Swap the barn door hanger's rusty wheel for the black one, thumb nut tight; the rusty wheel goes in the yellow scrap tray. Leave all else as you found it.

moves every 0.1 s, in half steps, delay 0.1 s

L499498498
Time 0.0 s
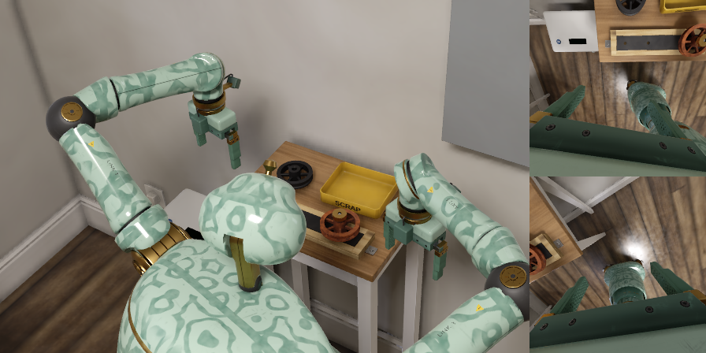C541 R549783510500600500566500425110e576732443 L450763580500600501567501426110e389706541

B501502501
R499498498 B505509502
B509517504
L498504505 B513524506
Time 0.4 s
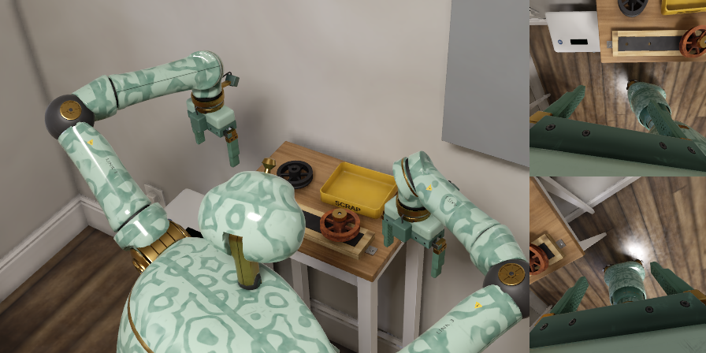C541 R548783513500600501567500426110e576732445 L449763582500600501568501426110e388705543

B517531507
B520536509
B521540510
B521541510
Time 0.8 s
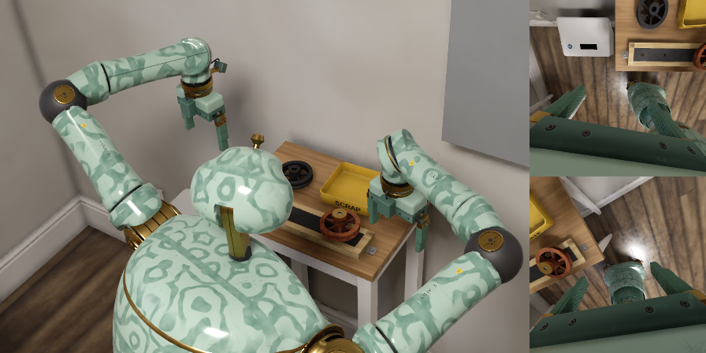C541 R542783532500600500569500427110e572732462 L441763598500600501569501428110e382706556

B521540509
B520537509
B518533508
B515527506
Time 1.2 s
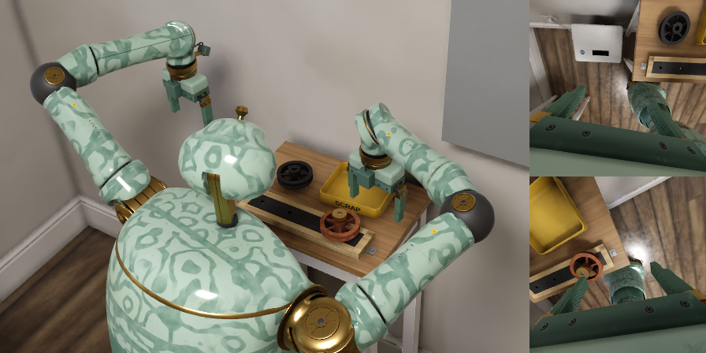C541 R534783553500600500571500429110e566732485 L432763617500600500571501430110e374706573

B511519505
B506510503
hold
hold
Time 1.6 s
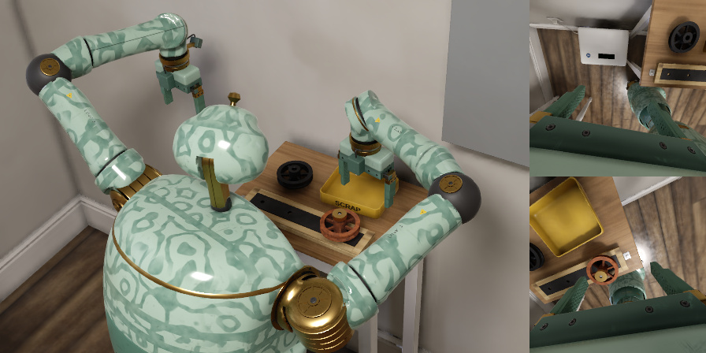C541 R531783562500600500571500430110e563732496 L428763625500600500572500431110e369706581

hold
hold
hold
L497500499
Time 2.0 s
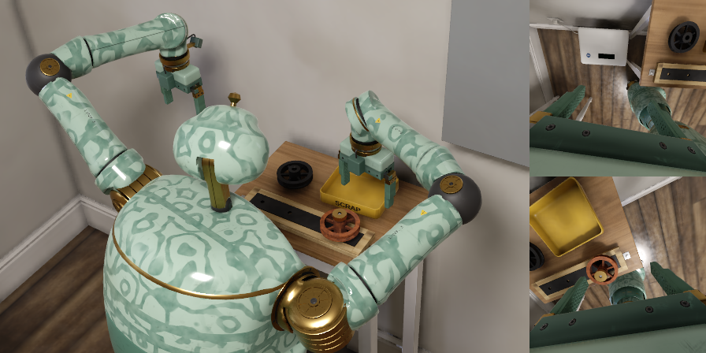C541 R531783562500600500571500430110e563732497 L428763624500600500572501431110e369706581

L493502499499496498500
L487508502497490495500
L481512502496486491500e472530502
L477520502493484490500e464544504
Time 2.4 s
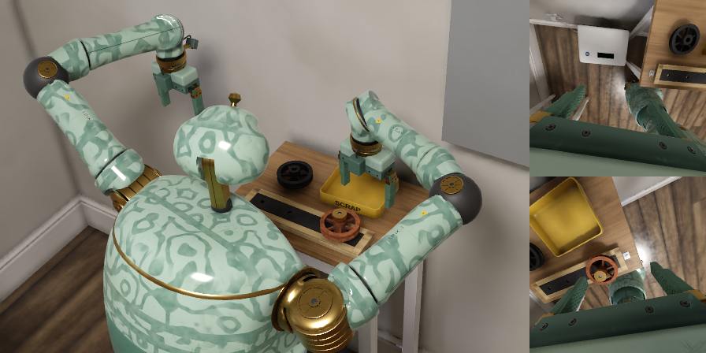C541 R531783562500600500571500430110e563732496 L426765625502600499576498435110e368707581

L476528500492482488500e464552504
L481536498490480487500e465560506
L489542496488482488500e468568511
L499550494485482487500e474578519
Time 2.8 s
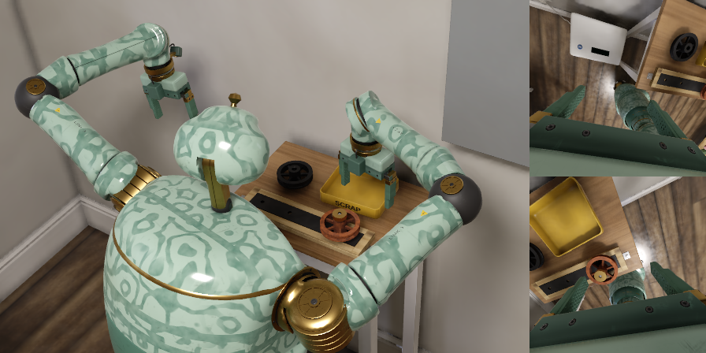C541 R531783562500600500571500430110e563732496 L421772625513599493583486447110e360718582

L514554491482484486500e483584524
L532556487481490489500e498586532
L550554483482494491500e513588541
L565546478486498493500e526580545
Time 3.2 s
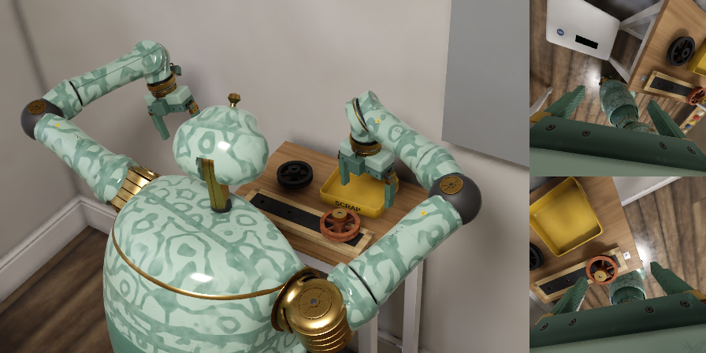C541 R531783562500600500571500430110e563732496 L426784623524595482586471458110e356737587

L577538475488502497500e542568551
L585530473491508500500e557558555
L588520471495510503500e565544553
L587508470501512506500e576520553
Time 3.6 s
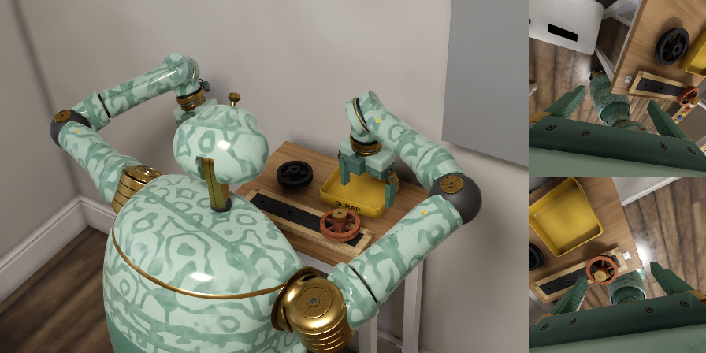C541 R531783562500600500571500430110e563731496 L444792617524593473584466458110e365753598

L584500471507514510500e580506548
L578492474511512510500e577490541
L566486475516510510500e575476533
L557482480519510513500e570468526
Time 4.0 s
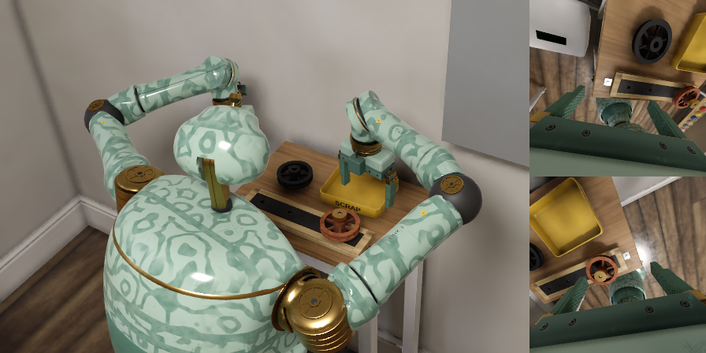C541 R531783562500600500571500430110e563731496 L462792611514596476582475449110e383755609

L548482484521508512500e562464519
L539482488520506510500e557462513
L530482493518506509500e548464508
L521484497517504507500e535466503
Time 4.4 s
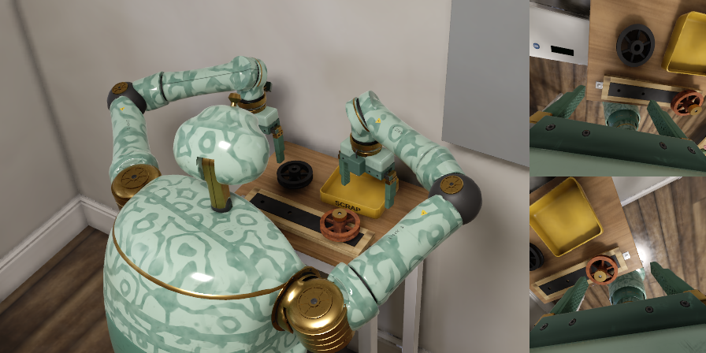C541 R531783562500600500571500430110e563731496 L472788608504600491581492442110e397747613

L514488498513502505500
L508490498508500503500
L504496498
L502498499502500499500
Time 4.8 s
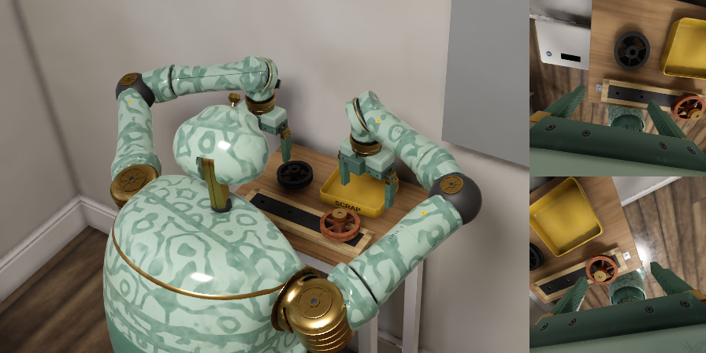C541 R531783562500600500571500430110e563731496 L475786608500600499580500440110e403741614

hold
hold
hold
hold
R497498499500546500495
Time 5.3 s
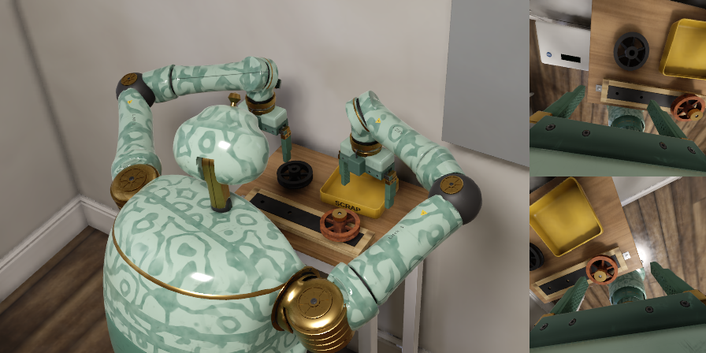C541 R531783562500600500571500430110e563731496 L475786608500600500580500440110e404741614

R497500499500590500491
R496502500500606500500
R494502501500606500495
R491500504500606500500e500522509
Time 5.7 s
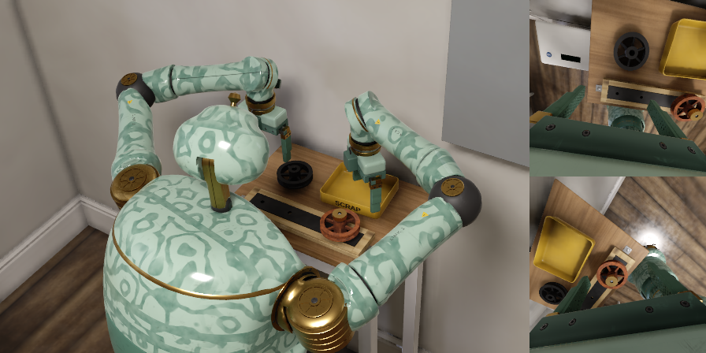C541 R530783562500600500514500401096e563733497 L475786608500600500580500440110e404741614

R488502503500606500496e499526512
R488504503500606500500e497524512
R486504504502606499495e495522513
R486504504502606499500e495524513
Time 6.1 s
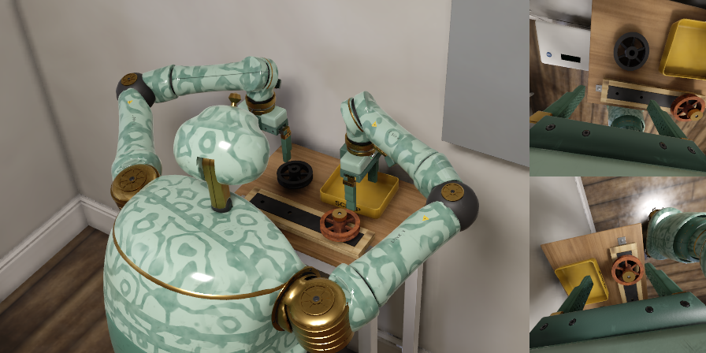C541 R528784563500600500438500422087e563738499 L475786608500600500580500440110e404741614

R484504503500606500496e493526514
R485504505500606500500e492526515
R485504505500606500496e492526515
R484504503500606500500e490528516
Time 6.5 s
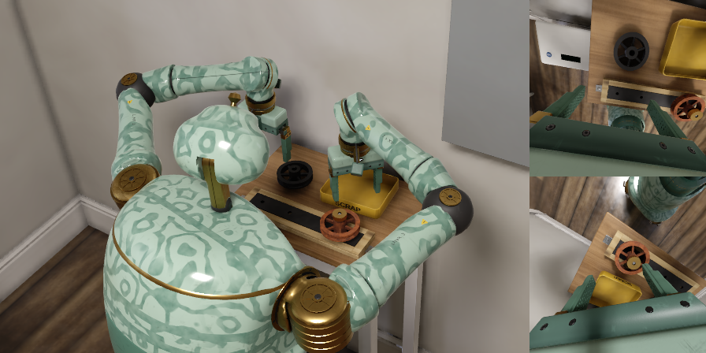C541 R525785564500600500400500492079e561744502 L475786608500600500580500440110e404741614

R485504505500604500495
R483504506500606500500
R485504505500606500496e491514513
R486506504500604500500e492502511
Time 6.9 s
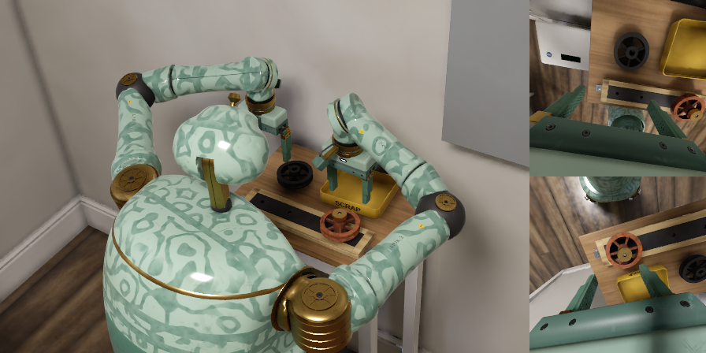C541 R521786565500600500426500568070e559750506 L475786608500600500580500440110e404741614

R486504504502606499495e493504508
R487502502500606500500e493506508
R489502501500604500495e494502507
R490502502500606500500e494498505
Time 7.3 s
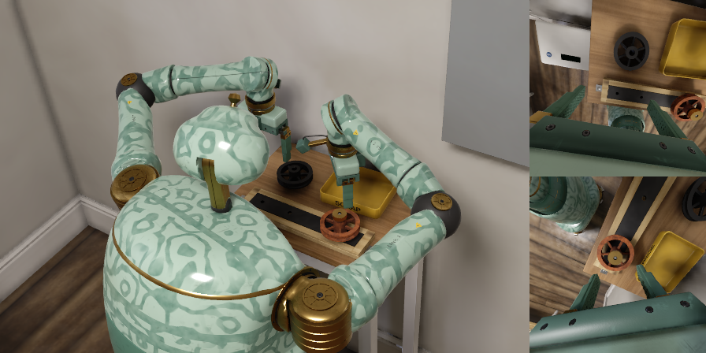C541 R519787566500600500498500600060e557751507 L475786608500600500580500440110e404741614

R492502502500606500496e495500504
R494500501500606500500e497502504
R498500501500598500500
R498500501500562500500e498502501
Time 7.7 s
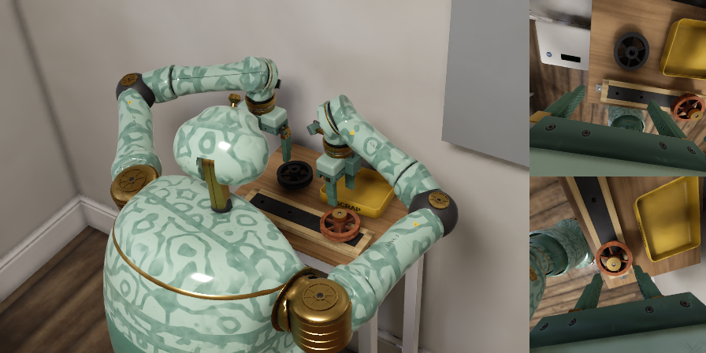C541 R517788567500600500572500570056e556751509 L475786608500600500580500440110e404742614

R497500499
R499498498
hold
R499502498500500500497
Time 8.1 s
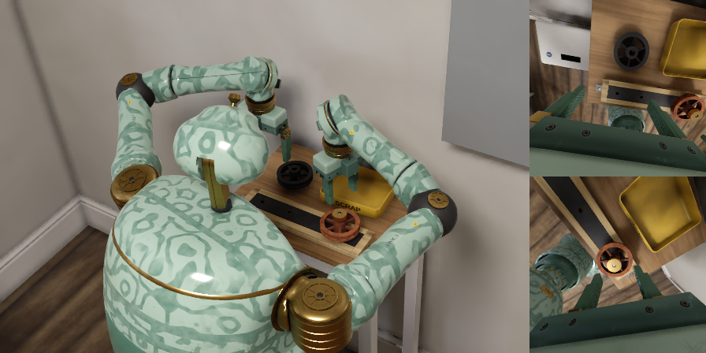C541 R517788567500600500583500556056e556751509 L475786608500600500580500440110e404741614

R496514495500504500500
R494530492501508502497
R493548490501510502500
R491556491500512500497
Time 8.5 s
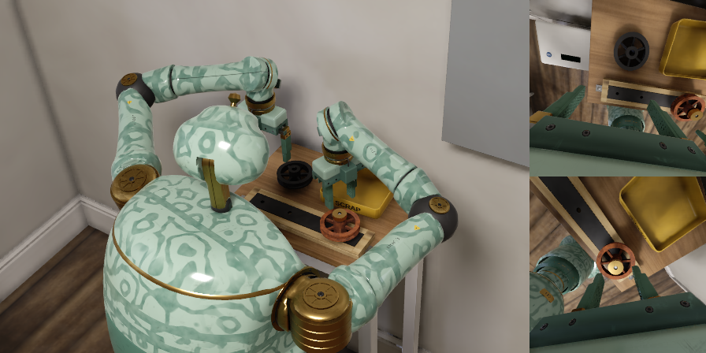C541 R516793566500600500585500553050e557754508 L475786608500600500580500440110e404741614

R493548494500512500500
R496532497500510500497
R499518498500510500500
R499508498500510500500
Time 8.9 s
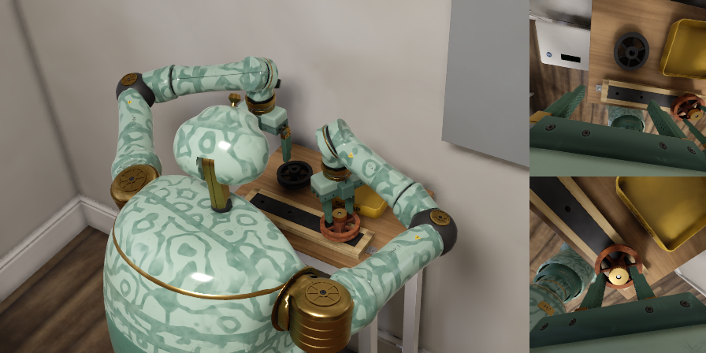C541 R515803565500600500589500545044e557762507 L475786608500600500580500440110e404741614

hold
hold
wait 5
R502498499500500500496
hold
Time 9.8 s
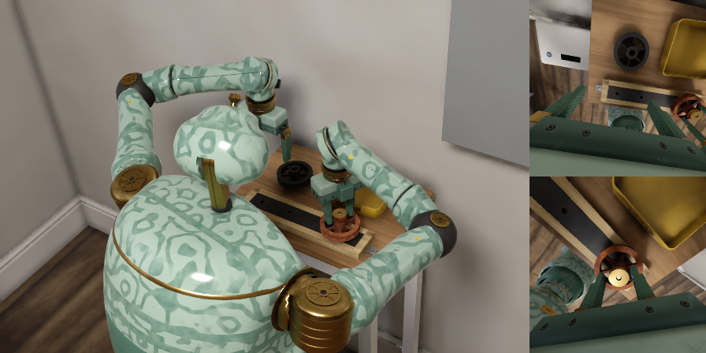C541 R515803565500600500591500542044e556764507 L475786608500600500580500440110e404741614

R502500499
hold
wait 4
R499498498502500499479
hold
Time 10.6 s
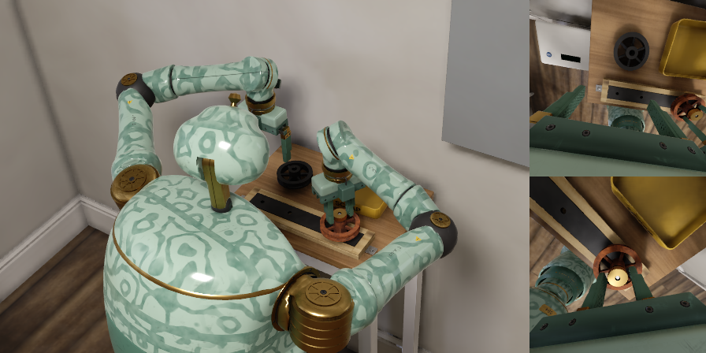C541 R516803565500600500591500542040e557764507 L475786608500600500580500440110e404741614

R500498500500500500500
hold
R499500498500476500500
R499500498500432500500
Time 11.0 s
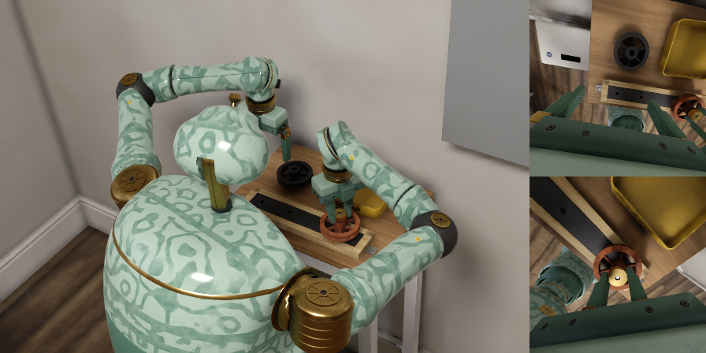C541 R516803565500600500591500542030e557764507 L475786608500600500580500440110e404741614

R499500498500400500500
R499500498500390500500
R499500498500390500500
R498500496500392500500
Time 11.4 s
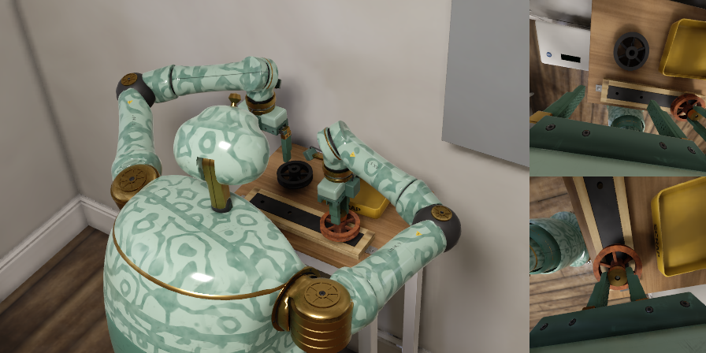C541 R516803565500600500546500589029e558758507 L475786608500600500580500440110e404741614

R498500496500392500500
R498500496500392500500e502480499
R498500496500392500500
R498500496500392500500
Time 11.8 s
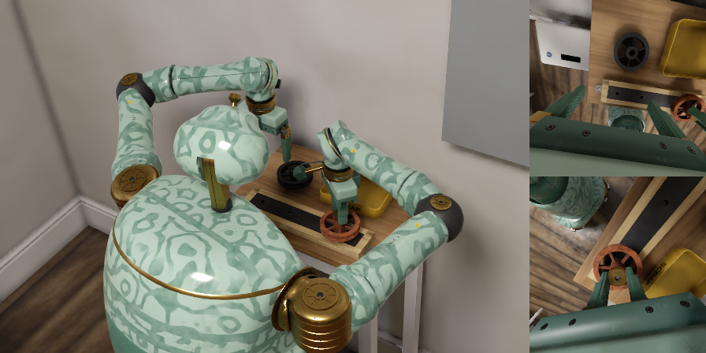C541 R516803566500600500465500594029e559752506 L475786608500600500580500440110e404741614

R498500496500392500500
R500500496500392500500
R500500496500392500500
R500500496501390502500
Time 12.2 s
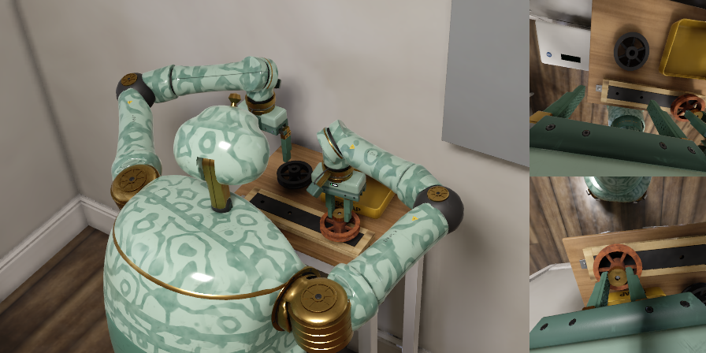C541 R516803566500600500407500537029e558746506 L475786608500600500580500440110e404741614

R500500496501390502500
R500500496501392502500
R500500496501392502500 L499498498
R500500496501392502500
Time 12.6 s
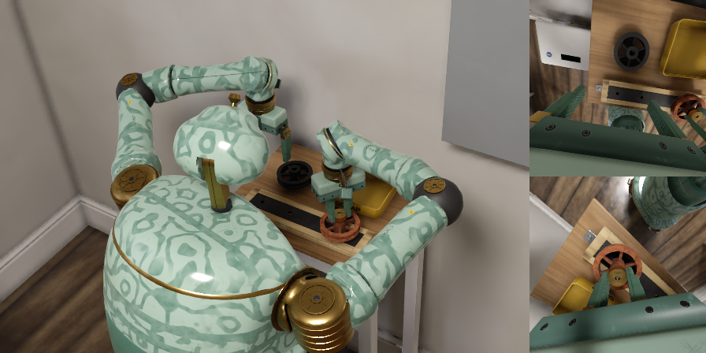C541 R516803566500600500411500455029e558741506 L475786608500600500580500440110e404741614

R500500496500392500500e499492498
R502500495500392500500
R502500495500392500500
R501500497500392500500
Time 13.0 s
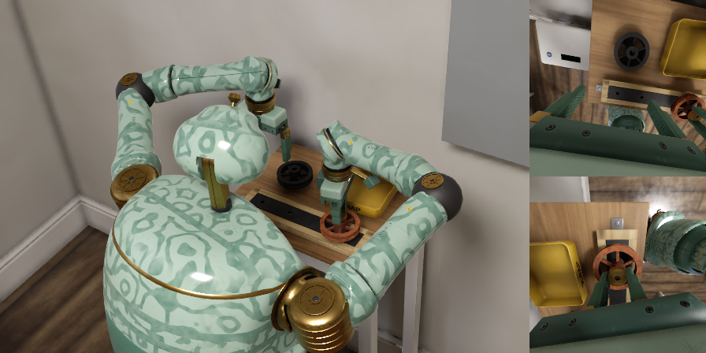C541 R516803566500600500473500404029e557739506 L475786608500600500580500440110e404741614

R501500497500392500500
R501500497501390502500
R501500497501392502500
R501500497500392500500
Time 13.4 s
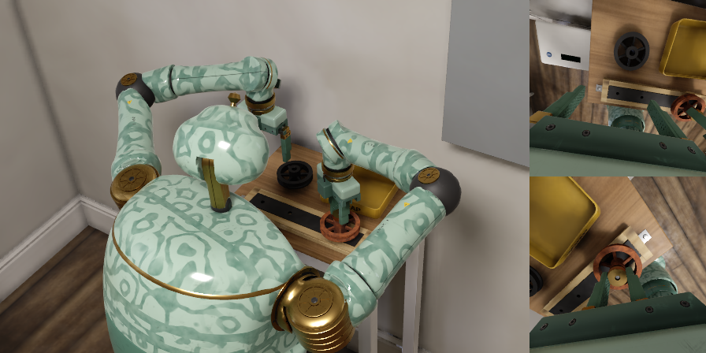C541 R516803565500600500554500416029e556735506 L475786608500600500580500440110e404741614

R501500497500416500500
R501500497500460500500
hold
hold
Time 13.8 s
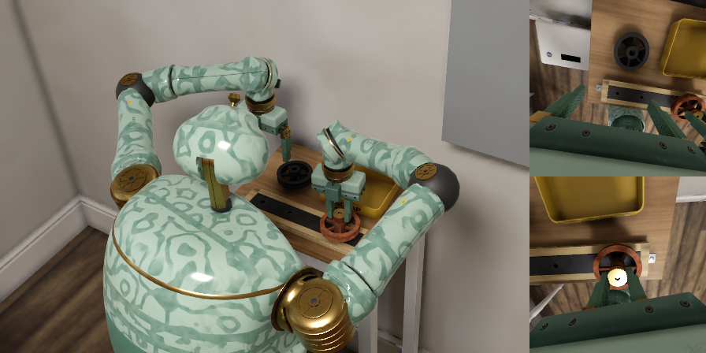C541 R516803565500600500592500460029e555733506 L475786608500600500580500440110e404741614

R501500497501502502513
hold
hold
hold
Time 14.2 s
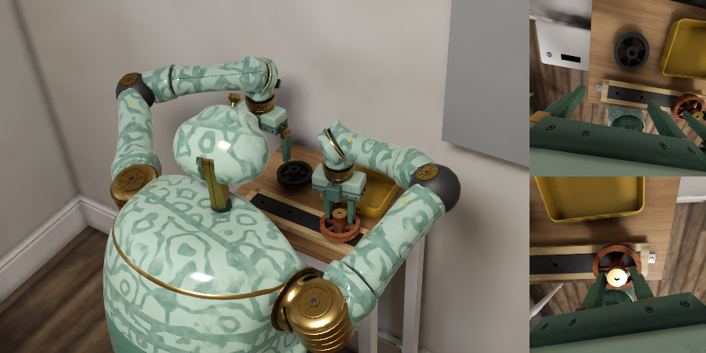C541 R516803565499600500592501460042e556733506 L475786608500600500580500440110e404741614

R498500501500508500500
R498500501499546498500
R500498500499588498500
R499498498500604500500
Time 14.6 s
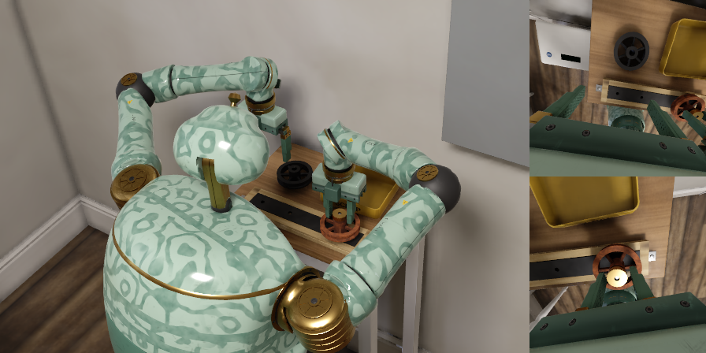C541 R516803565500600500584500446042e556734506 L475786608500600500580500440110e404741614

R499498498500608500500
R500498500500610500500e506518499
R500500500500608500500
R500500500500608500500
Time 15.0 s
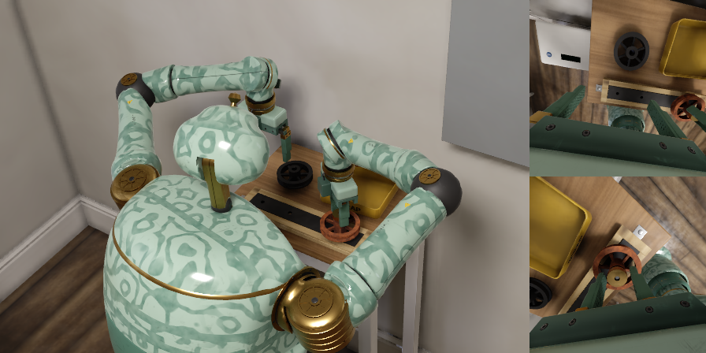C541 R516803565500600500518500402042e557736506 L475786608500600500580500440110e404741614

R499498498499608498500
R499498498499608498500
R499500498500608500500
R500500500500608500500e504522500
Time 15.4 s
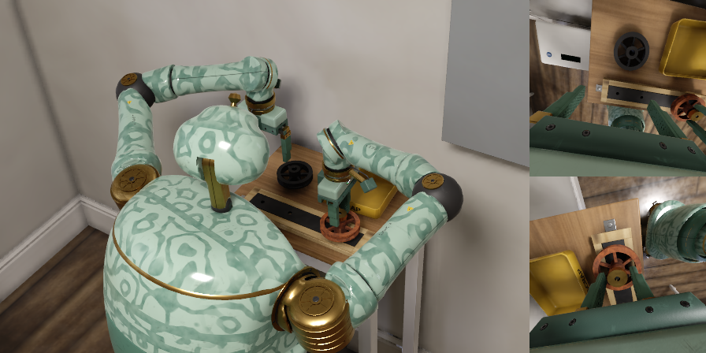C541 R516803565500600500439500421042e557739506 L475786608500600500580500440110e404741614

R500500500500610500500
R499500498500610500500
R499498498499608498500
R497498499499608498500
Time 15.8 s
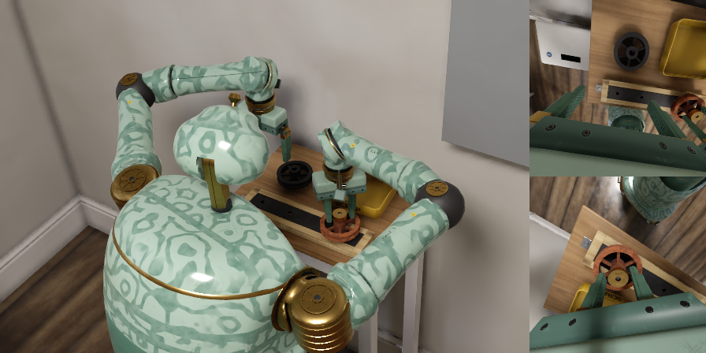C541 R516803565499600500400499492042e558744506 L475786608500600500580500440110e404741614

R497500499500608500500e501528502
R500500500500608500500
R500500500500608500500
R499500498500608500500
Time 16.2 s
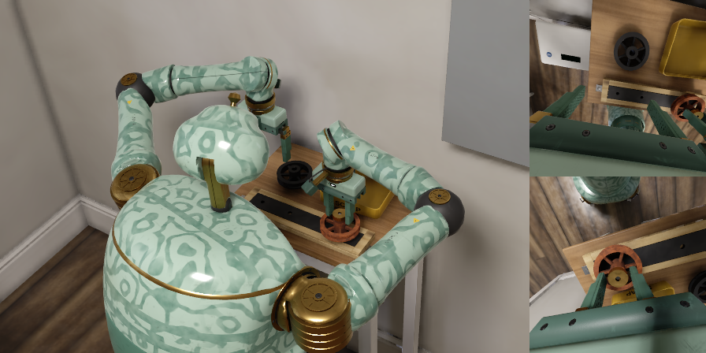C541 R516803565500600500428499569042e559749506 L475786608500600500580500440110e404741614

R499498498500606500500
R500498500500608500500
R497500499498608501500
R497500499498608501500e495532504
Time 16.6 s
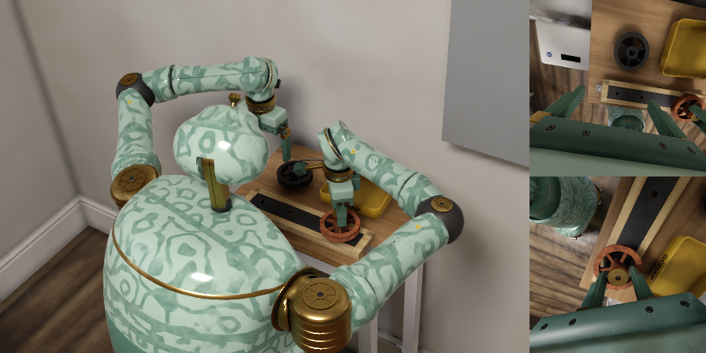C541 R516803565500600501503499600042e559754506 L475786608500600500580500440110e404741614

R500500500499608498500
R500498500499608498500
R499498498500600500500
R499500498500562500500
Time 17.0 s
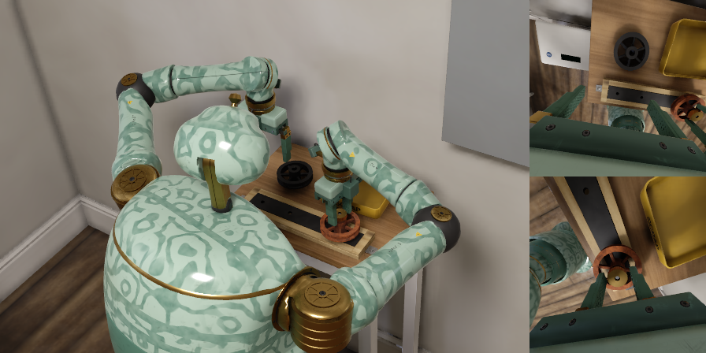C541 R516803565500600500576500565042e558760507 L475786608500600500580500440110e404741614

hold
R500500500500502500500
hold
R499498498500500500481
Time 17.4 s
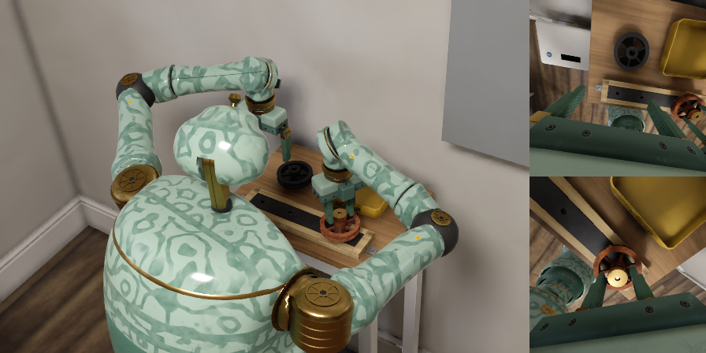C541 R516803565500600500591500542042e557762507 L475786608500600500580500440110e404741614

hold
hold
hold
R499500498500492500500
